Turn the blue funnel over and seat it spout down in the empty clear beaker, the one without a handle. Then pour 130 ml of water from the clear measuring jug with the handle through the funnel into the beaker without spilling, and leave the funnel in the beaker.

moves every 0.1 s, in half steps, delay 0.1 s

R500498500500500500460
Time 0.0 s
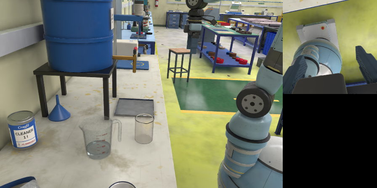C523 R559557531500600500503500600094e643471463

R491500494502496498460
R478502488505492497460
R453508476510484492460
R431514464512476488464
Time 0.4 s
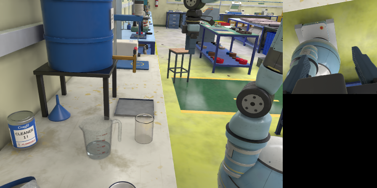C523 R556557530502600502499498600077e642471464

R414518455515472484500
R411516454517470485500
R409516454519468485500
R409516452517468485500
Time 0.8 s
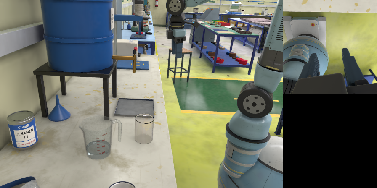C523 R538561521511598515477488597045e631469470

R409516452517468485500
R409518454517470485500
R409516454517470485500
R406516455517468485500
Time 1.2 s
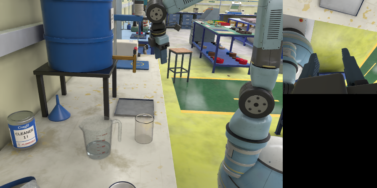C523 R519565511518594530455480587045e613469477

R407516453517468485500
R407516453517470485500
R407514453517470485500
R407514453517468487500
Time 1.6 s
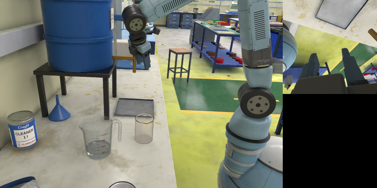C523 R499569501520587546434477572045e592472482

R406516455518468487500
R408518458519470485500
R407522466519470485500
R407524472518470487500e406550492
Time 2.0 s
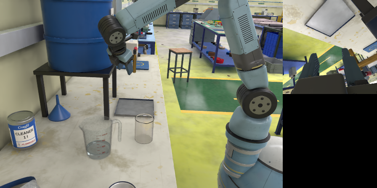C523 R479573493518578560418478552045e570480481

R408528480518470489500
R407534488518472489500
R409538496518474489500
R408542504520474489500
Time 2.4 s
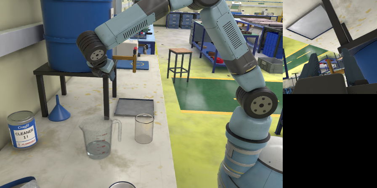C523 R459580489510568573407481531045e551491479

R410546513520474491500
R409552519519474493500
R412554527519476493500
R410556527521476494500
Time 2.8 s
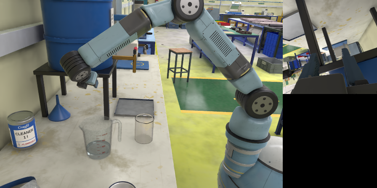C523 R440590492501557582402485512045e535504475

R409556531521476494500e438572493
R410556529521474494500
R409556531519474493500
R410556529519474493500
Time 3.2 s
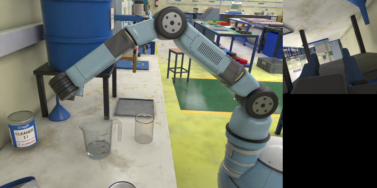C523 R421603498489544589401490493045e521519473

R409554531519476495500
R412556527519476495500
R425546524517478495500e462576497
R446532517513484496500e473556501
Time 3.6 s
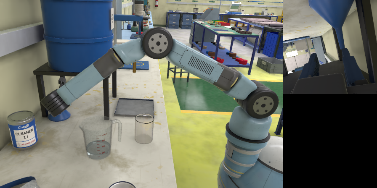C523 R402615503476533591403497475045e511536471

R469514513508490499500
hold
hold
R502496500
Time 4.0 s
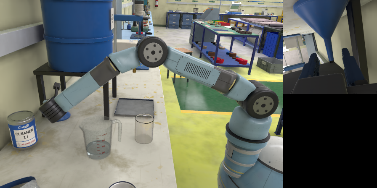C523 R396619505471528591405500470045e507545471

hold
hold
hold
R502494500
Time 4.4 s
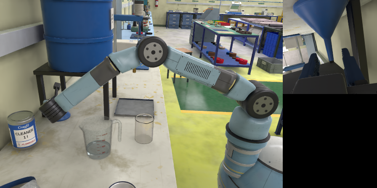C523 R396619505471528591405500469045e507544471

R504492501
hold
hold
hold
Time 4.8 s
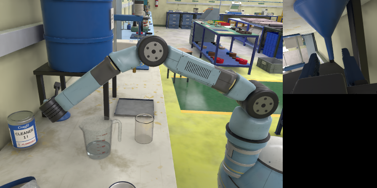C523 R397618505471528591405500469045e507544471

R499498506
R498500514
R494504525
R492506533
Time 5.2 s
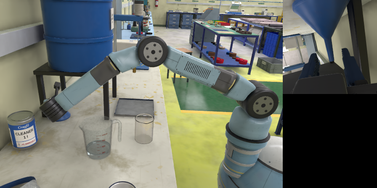C523 R396619507471528591405500469045e507544471

R491508539
R491506539
R493504531
R497502520
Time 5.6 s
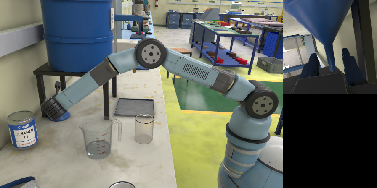C523 R394621515471528591405500470045e506547474

hold
R500498502
R500496500500500500493
hold
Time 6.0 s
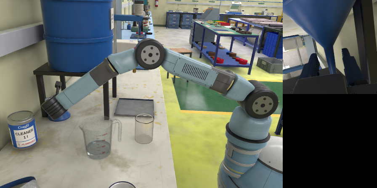C523 R393622517471528591405500470045e506548475

R502496498500500500493
R502496498500500500493
hold
R502496500500500500493
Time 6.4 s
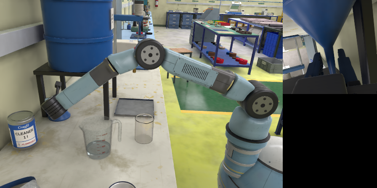C523 R393621517471528591405500470031e506548475

hold
R502496500500500500493
hold
R502498500500500500493
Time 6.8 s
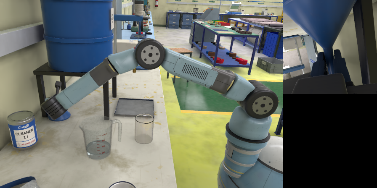C523 R394621517471528591405500470018e506548475

hold
R500498500500500500493
hold
hold
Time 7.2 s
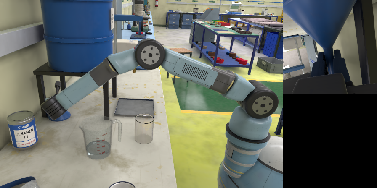C523 R393621517471528591405501470017e506548475

hold
R515482496498502502500
R532468493493502505500
R556456483487506506500e534426514
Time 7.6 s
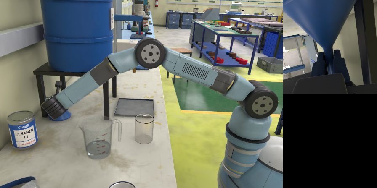C523 R395620516471529591405500470017e506547475

R577458477481510507500
R595466468474514510500
R606474464469518513500
R609482458467518515500
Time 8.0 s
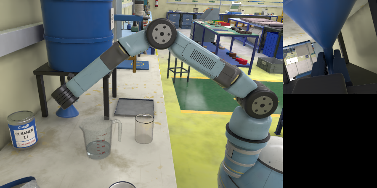C523 R411613511475541588403489478017e515529478

R609484458465518512500e565414521
R606486460465518512500e565420525
R602488463465518512500e567426526
R594492463465518514500
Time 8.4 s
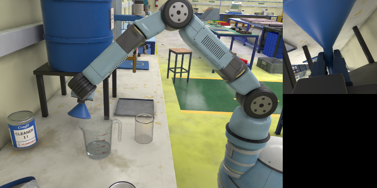C523 R433611502480558579403476494017e528511481

R585496468465516514500
R573504474463514512500
R563508478463514512500
R552512483463514514500
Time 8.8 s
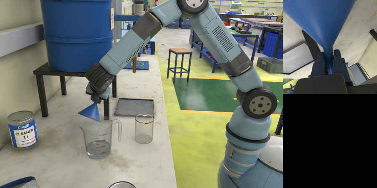C523 R450611495481574564406467511017e541498485

R543516485463512514500
R534522492463510514500
R526526492463510516500
R521526494463508516500
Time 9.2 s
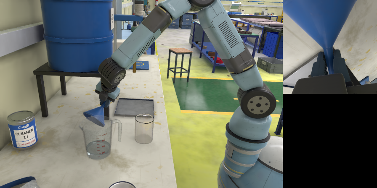C523 R458616493477586545412462528017e550492490

R521526498463508514500
R519526497463508514500
R519526495463508516500e519496542
R519526495463510516500
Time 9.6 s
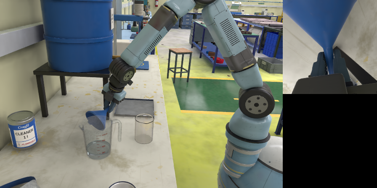C523 R461622491469592523418462543017e556489497

R519524497463510516500
R519524497465508514500
R519522497465508514500
R519524497463508516500
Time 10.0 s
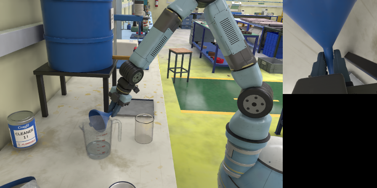C523 R465627491460592502426466558017e560489505

R519522497463508516500
R519522497463508516500
R517520497465508514500
R514516498474506512500
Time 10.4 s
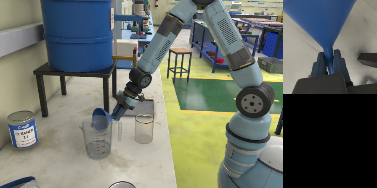C523 R469633490449584481433475570017e561491514

R511510498483504507500
R504502499491502505500
hold
R502498498
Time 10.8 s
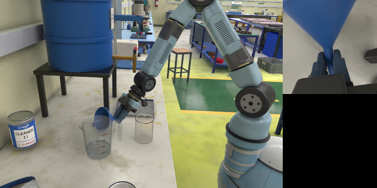C523 R470635490444579474436480575017e560494520

hold
hold
hold
R500502500
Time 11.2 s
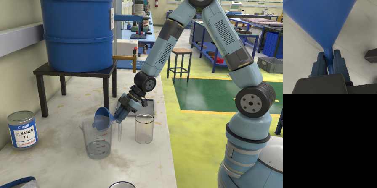C523 R470635490444579474436480575017e560494520

R500508500
R500516500502500498500
R500522502
R500518500502498500500
